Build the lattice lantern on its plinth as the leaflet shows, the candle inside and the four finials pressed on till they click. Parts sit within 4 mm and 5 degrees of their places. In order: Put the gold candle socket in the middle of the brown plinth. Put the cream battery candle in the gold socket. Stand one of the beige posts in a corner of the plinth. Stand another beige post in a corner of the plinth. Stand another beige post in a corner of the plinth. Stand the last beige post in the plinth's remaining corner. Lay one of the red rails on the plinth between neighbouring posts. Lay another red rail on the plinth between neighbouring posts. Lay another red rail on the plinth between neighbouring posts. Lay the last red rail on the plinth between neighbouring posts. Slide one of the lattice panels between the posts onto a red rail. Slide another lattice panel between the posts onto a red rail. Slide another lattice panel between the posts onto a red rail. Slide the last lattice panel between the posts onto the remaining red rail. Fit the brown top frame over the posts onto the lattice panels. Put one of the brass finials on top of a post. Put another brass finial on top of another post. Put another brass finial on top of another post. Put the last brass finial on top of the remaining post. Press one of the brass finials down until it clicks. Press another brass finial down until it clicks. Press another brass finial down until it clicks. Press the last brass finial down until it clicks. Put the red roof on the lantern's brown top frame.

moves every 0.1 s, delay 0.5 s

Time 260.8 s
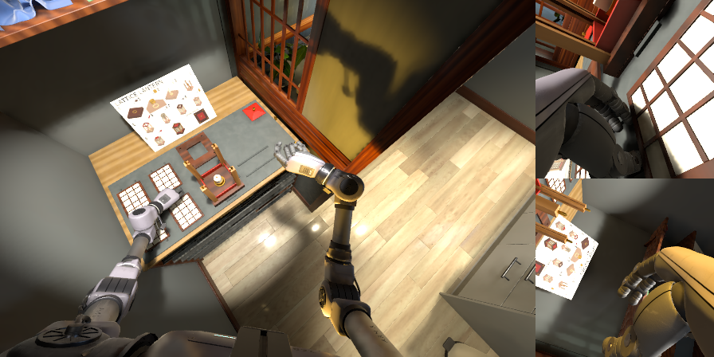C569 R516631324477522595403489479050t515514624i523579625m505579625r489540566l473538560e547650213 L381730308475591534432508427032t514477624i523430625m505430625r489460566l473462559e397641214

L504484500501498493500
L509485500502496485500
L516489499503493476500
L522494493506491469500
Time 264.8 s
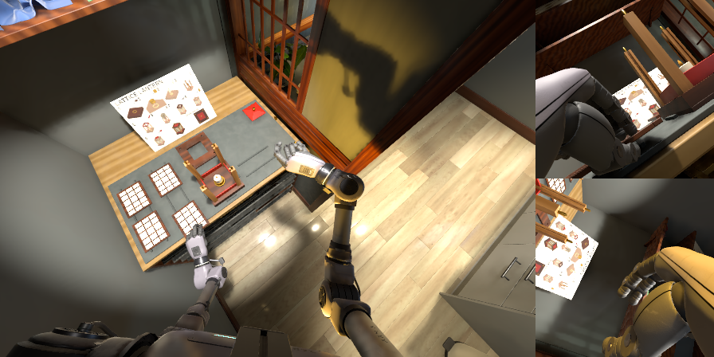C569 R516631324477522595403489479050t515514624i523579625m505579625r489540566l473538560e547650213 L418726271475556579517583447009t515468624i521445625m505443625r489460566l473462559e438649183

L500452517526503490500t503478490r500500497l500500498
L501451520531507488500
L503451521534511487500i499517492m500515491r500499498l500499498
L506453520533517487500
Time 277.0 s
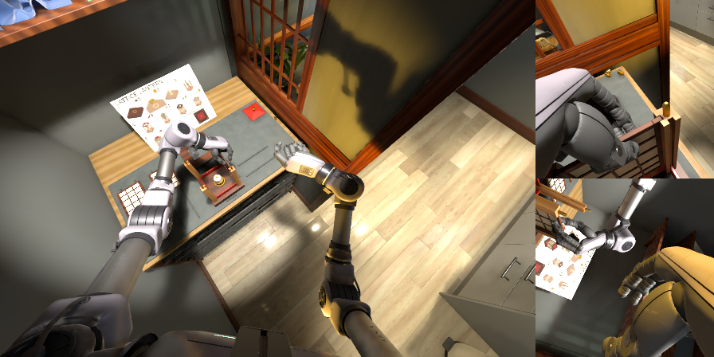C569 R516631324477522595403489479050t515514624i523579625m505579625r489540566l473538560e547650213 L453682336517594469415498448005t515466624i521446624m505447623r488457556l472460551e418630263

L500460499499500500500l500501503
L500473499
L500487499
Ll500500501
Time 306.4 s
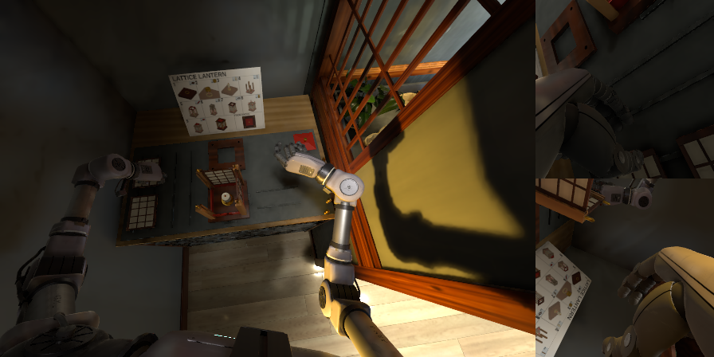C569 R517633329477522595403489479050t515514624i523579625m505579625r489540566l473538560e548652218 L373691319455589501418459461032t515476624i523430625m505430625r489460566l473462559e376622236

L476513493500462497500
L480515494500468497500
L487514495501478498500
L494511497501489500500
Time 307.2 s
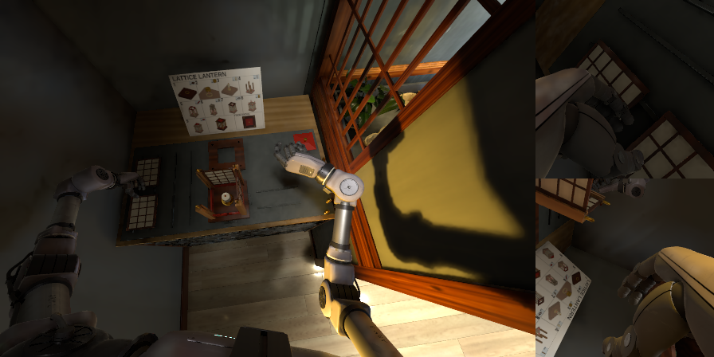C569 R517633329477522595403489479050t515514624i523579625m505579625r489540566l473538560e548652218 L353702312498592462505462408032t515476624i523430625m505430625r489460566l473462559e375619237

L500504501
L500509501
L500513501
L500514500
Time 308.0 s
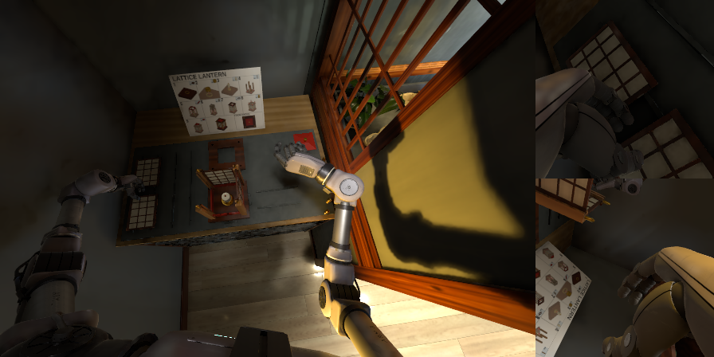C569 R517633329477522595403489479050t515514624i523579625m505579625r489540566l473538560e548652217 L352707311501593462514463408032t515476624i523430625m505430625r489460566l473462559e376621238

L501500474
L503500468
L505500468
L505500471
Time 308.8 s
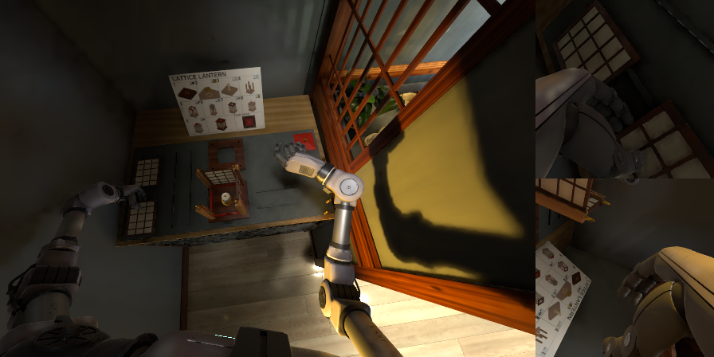C569 R517633329477522595403489479050t515514624i523579625m505579625r489540566l473538560e548651218 L353712300501593463514463408032t515476624i523430625m505430625r489460566l473462559e374621228

L511486496503511493500
L520489492505517489500
L526496487509519485500
L526501485513517482500
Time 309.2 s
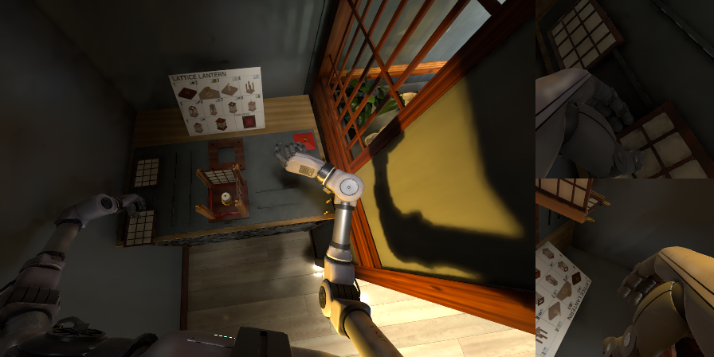C569 R517633329477522595403489479050t515514624i523579625m505579625r489540566l473538560e548651218 L355711291501593463514463408032t515476624i523430625m505430625r489460566l473462559e369617219

L522503483515509480500
L517504481515501479500
L512504479516494478500
L509504476518488478500
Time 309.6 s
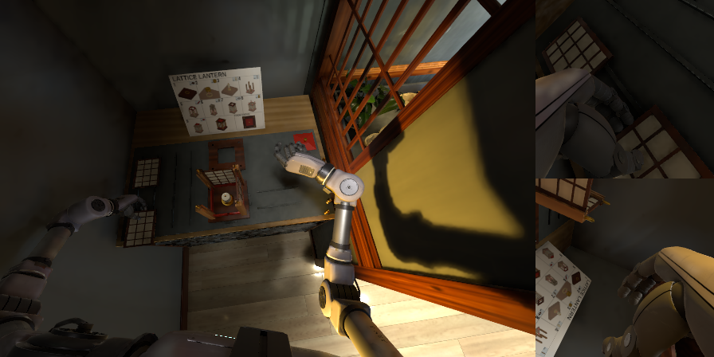C569 R517633329477522595403489479050t515514624i523579625m505579625r489540566l473538560e548652217 L360706289504594466496466406032t515476624i523430625m505430625r489460566l473462559e365611215

L505503472520484479500
L501503468523481480500
L495501464527481486500
L491500461529481495500
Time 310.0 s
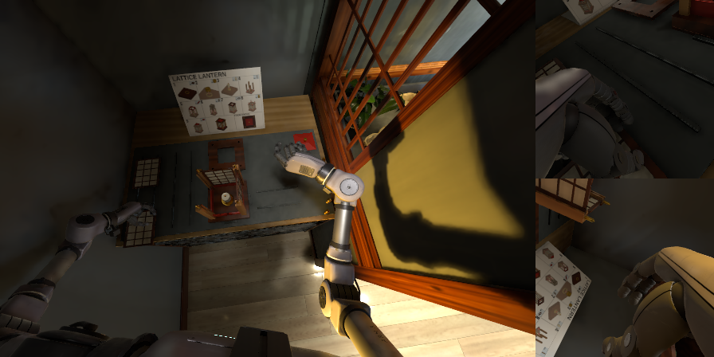C569 R517633329477522595403489479050t515514624i523579625m505579625r489540566l473538560e548651218 L371706282528595484476491403032t515476624i523430625m505430625r489460566l473462559e368614205

L488502461529480506500
L487505462527480515500
L488508467522481523500
L489511475516481527500
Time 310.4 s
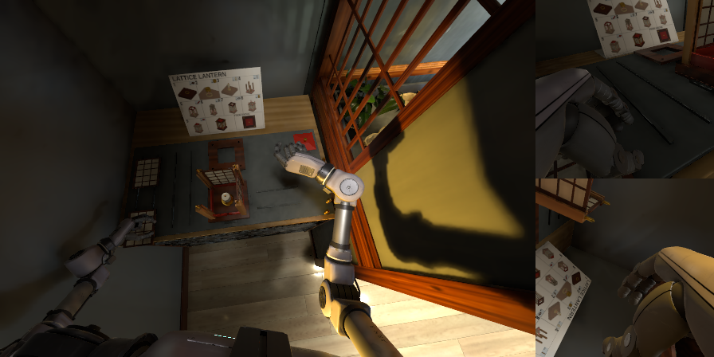C569 R517633329477522595403489479050t515514624i523579625m505579625r489540566l473538560e548651218 L374706274554583515495521402032t515476624i523430625m505430625r489460566l473462559e376621191

L490513481511482526500
L493513489506486521500
L496511496503491514500
L498508501501495507500
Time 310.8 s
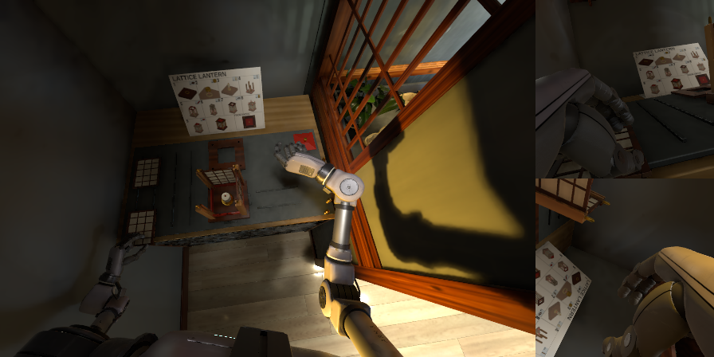C569 R517633329477522595403489479050t515514624i523579625m505579625r489540566l473538560e548651218 L368706257539564566521564426032t515476624i523430625m505430625r489460566l473462559e388628180

L499504502500498503500
hold
hold
hold
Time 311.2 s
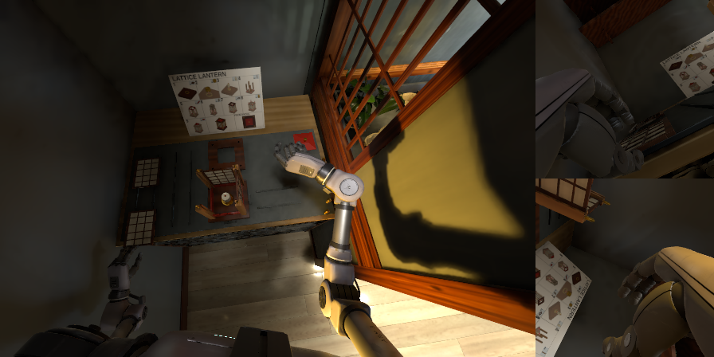C569 R517633329477522595403489479050t515514624i523579625m505579625r489540566l473538560e548652218 L362710249501558581511581442032t515476624i523430625m505430625r489460566l473462559e398635179

hold
L498501506t500497500i500503500m500503500
L497503513t500496500i500504500m500504500
L497503518500501500500i500504500m500504500
L497504519t500496500i500504500m500504500
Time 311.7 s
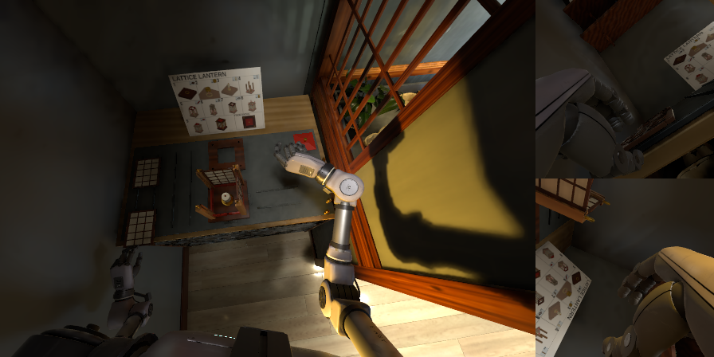C569 R517633329477522595403489479050t515514624i523579625m505579625r489540566l473538560e548652217 L361713249490556582506583444032t515476624i523430625m505430625r489460566l473462559e400637181

L497503513500501500500i500504500m500504500
L499501507t500497500i500505500m500504500
Lt499497500i500505500m500504500
Lt499496500i500505500m500504500
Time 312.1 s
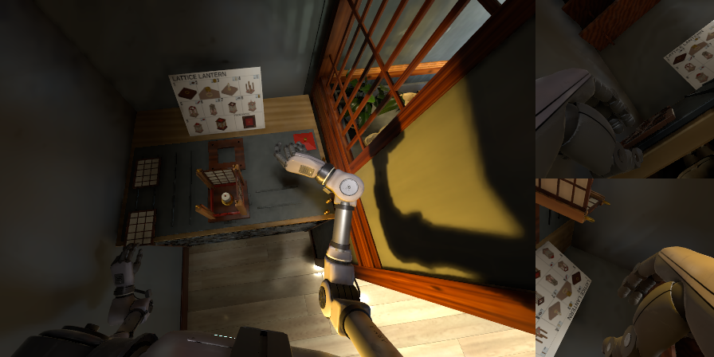C569 R517633329477522595403489479050t515514624i523579625m505579625r489540566l473538560e548651218 L360713253490556582506583444026t515473624i522433625m505433625r489460566l473462559e401638183

Lt500496500i500505500m500504500
Lt500496500i500505500m500504500
Lt500501500i499505500m500504500
L499499500t500501500i500500499m500505500
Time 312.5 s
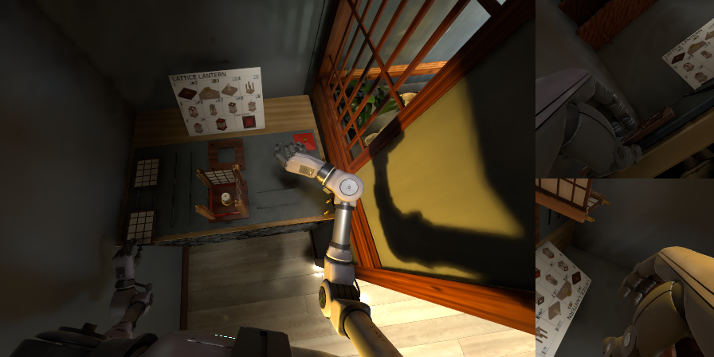C569 R517633329477522595403489479050t515514624i523579625m505579625r489540566l473538560e548652217 L359714258491556582506583444017t515470624i522438625m505438625r489460566l473462559e401641189

L499496500i500499499m500505500
L499493500t500498500i500501500m500500499
L499490499t502486496i499508498m500504497r500500499l500500499
L500486500t503475491i499514496m500509495r500500497l500500497
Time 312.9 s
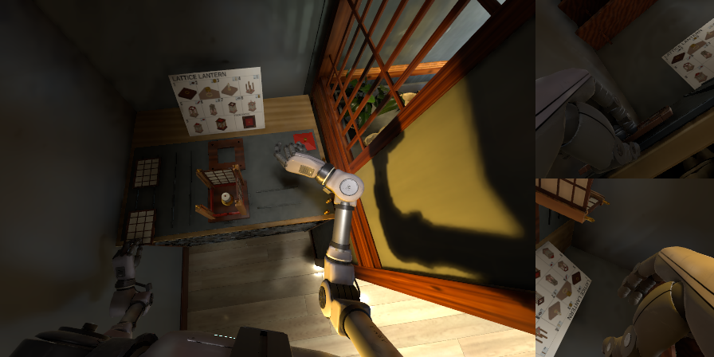C569 R517633329477522595403489479050t515514624i523579625m505579625r489540566l473538560e548652217 L359714258491556582506583444010t515467625i521443626m505442625r489460566l473462559e401641189

L500482500t504469486i499516493m500513493
L500481499t503472488m500514493r500500497l500500498
L500479499i499516492r500500497l500500498
L500476500i499516493r500500497l500500498
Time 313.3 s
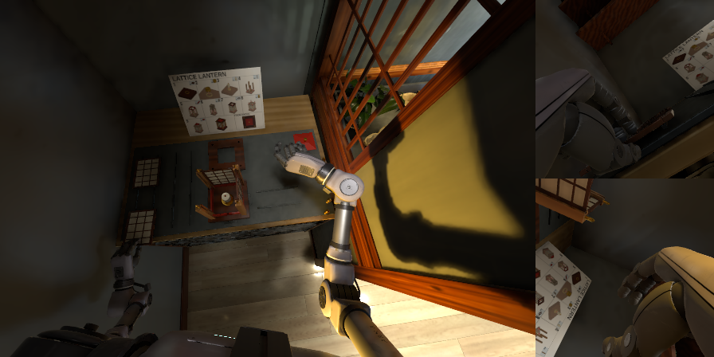C569 R517633329477522595403489479050t515514624i523579625m505579625r489540566l473538560e548652217 L359713258491556582506583444010t515469625i521443625m505445625r489460566l473462559e399639186

L500474500r500500497l500500498
L501472501502501500500
L508469506505505498500r500499497l500499498
L516466512509509494500
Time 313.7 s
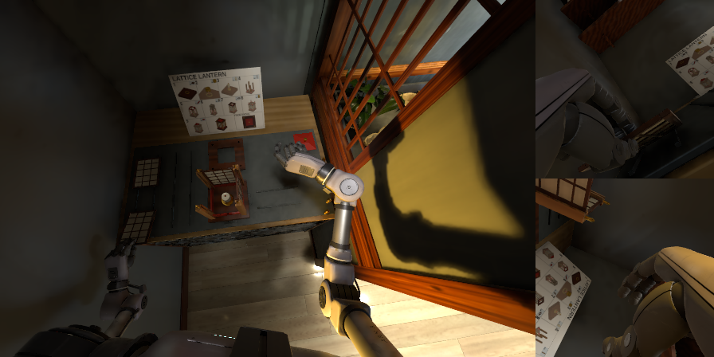C569 R517633329477522595403489479050t515514624i523579625m505579625r489540566l473538560e548651218 L359705258491556582506583444002t515463623i521447625m505446624r489460563l473462556e394631178

L525463518514515490500
L533461523517521488500t504476489i499517492m500514492r500499499l500499498
L538461526518527486500
L540460527517530485500
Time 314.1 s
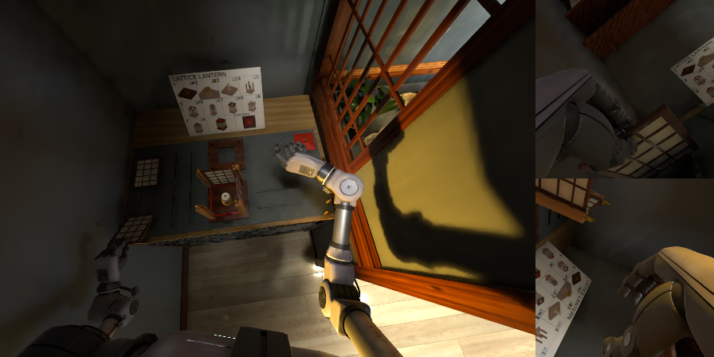C569 R517633329477522595403489479050t515514624i523579625m505579625r489540566l473538560e548651218 L360692258492555583505584446000t514462623i521446625m505447625r489460559l473462554e386619171

L540461527514533486500r500499499l500499499
L538462525511534489500
L537463525508537493500
L536467523504537498500
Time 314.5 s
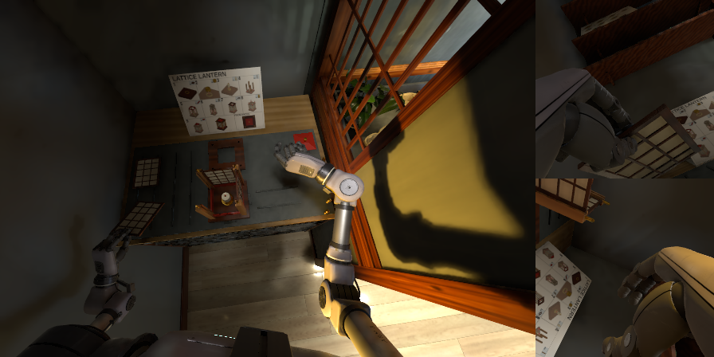C569 R517633329477522595403489479050t515514624i523579625m505579625r489540566l473538560e548651218 L370678265516539590507591459000t514461623i521446625m505447625r488459557l473461552e381616172

L535469522501537504500
L533471521500537510500
L531473521499535516500t503477490
L531474519498531520500
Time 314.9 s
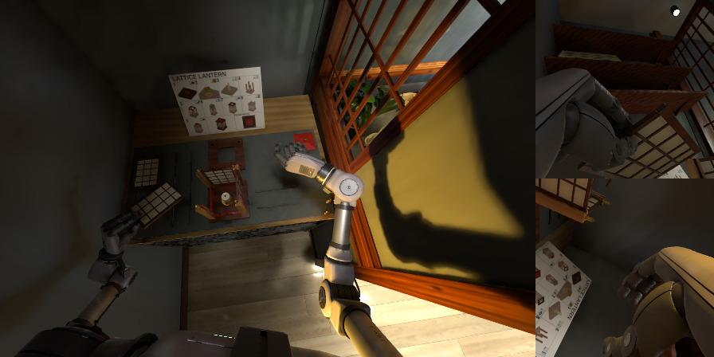C569 R517633329478522595403489479050t515514624i523579625m505579625r489540566l473538560e548652217 L392657277569511572510596476000t515461623i521446625m505447625r488457556l472460550e380622183

L531473518498528524500
L531473518499526527500
L530471518499521531500
L531469518499516534500
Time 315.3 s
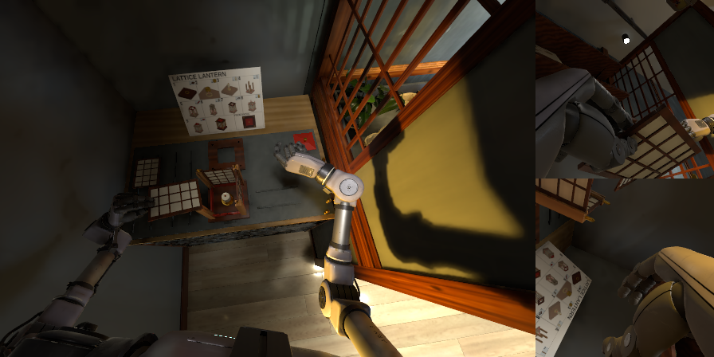C569 R517633329478522595403489480050t515514624i523579625m505579625r489540566l473538560e548652217 L409644285595519525487596477000t515461623i521446625m505447625r488457556l472460550e376624200

L529469517500509536500
L528470516502503537500
L523473514507498536500
L518479512512495534500
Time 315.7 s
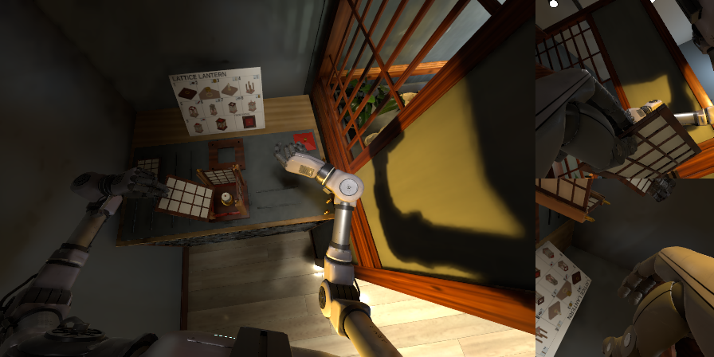C569 R517633329478522595403489480050t515514624i523579625m505579625r489540566l473538560e548652217 L422634291583554485444582489000t515461623i521446625m505447625r488457556l472460550e372621219

L511488509514494528500
L505497506513496520500
L502502503509498513500
L501504501504499506500
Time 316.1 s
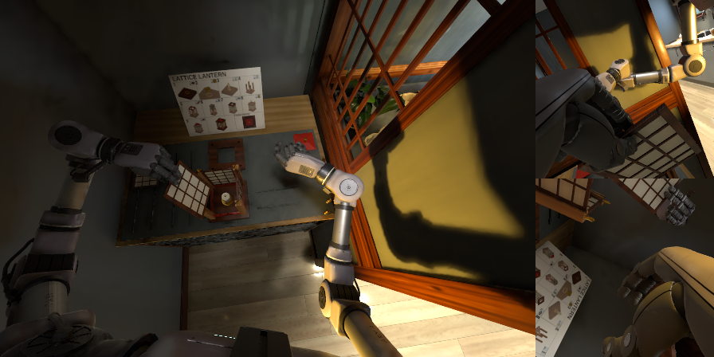C569 R517633329478522595403489480050t515514624i523579625m505579625r489540566l473538560e548652217 L433622297540589478409540499000t515461623i521446625m505447625r488457556l472460550e374618238

L500503500
hold
Lt503478490i499518491m500514491
hold
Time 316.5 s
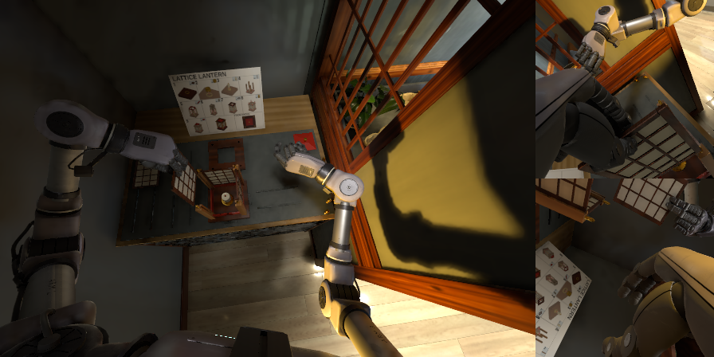C569 R517633329478522595403489479050t515514624i523579625m505579625r489540566l473538560e548652217 L436619301503600498400503496000t515461623i521446625m505447625r488457556l472460550e377615249

hold
L500500500501499498500
L500500500501498497500
L500500499501497496500
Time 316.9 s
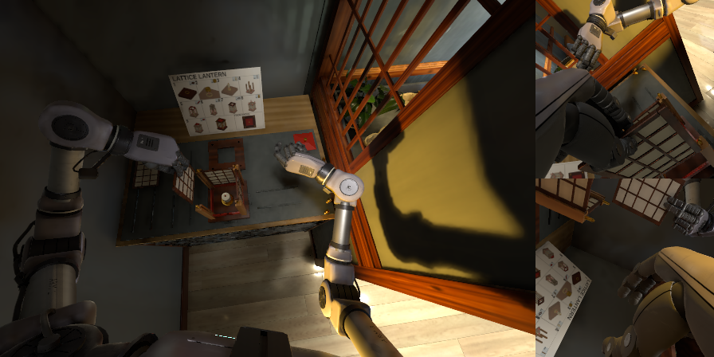C569 R517633329477522595403489479050t515514624i523579625m505579625r489540566l473538560e548652217 L436620301500600500400500495000t515461623i521446625m505447625r488457556l472460550e377616249

L501501499501497496500
L500506499
L500510500
L500510501
